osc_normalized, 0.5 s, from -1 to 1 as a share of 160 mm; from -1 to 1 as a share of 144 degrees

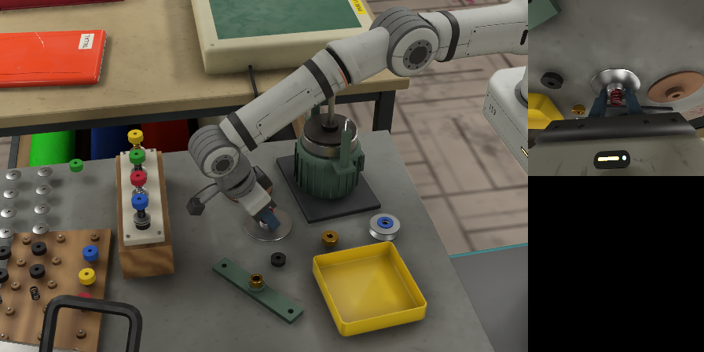R 692 127 23, -44 -15 -88, 33 -94 -1, 32. Base. Camera 920 1184 1020, -16 -75 -64, -98 21 0

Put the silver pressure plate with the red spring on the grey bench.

[-0.002, -0.002, 0.007, -0.001, 0.000, 0.000, 0.19, 0.000, 0.000, 0.000]
